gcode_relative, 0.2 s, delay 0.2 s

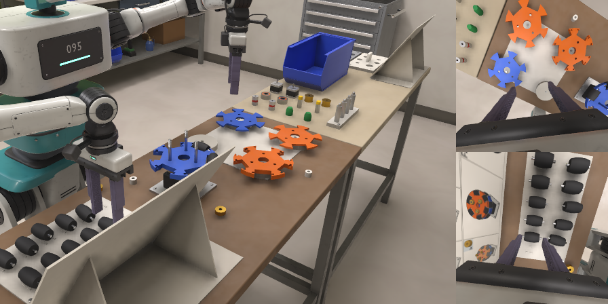R 411 -191 915, 0 0 -100, -100 6 0, 55. L 409 373 1052, 0 0 -100, 54 -84 0, 87. Base. Camera 1008 -764 1520, -41 78 -48, 87 49 6

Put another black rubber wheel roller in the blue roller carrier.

T1 G91 G1 X-0.1 Y-0.1 Z-4.2
